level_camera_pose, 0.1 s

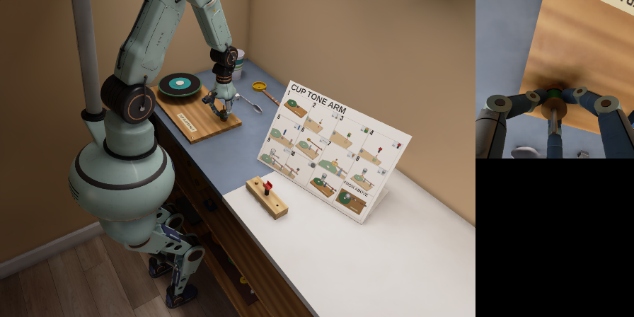R -33 849 1158, 0 100 -1, -39 1 92, 20, tips 0 -19 146, 16 9 146, -15 9 146. Base. Camera 1716, 2 69 73, 100 -3 0
R492712540500600499461501592020t500500500i500500500m500500500 B500500500

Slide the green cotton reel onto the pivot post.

R492712540499600499461501592026t500496500i503502500m497502500
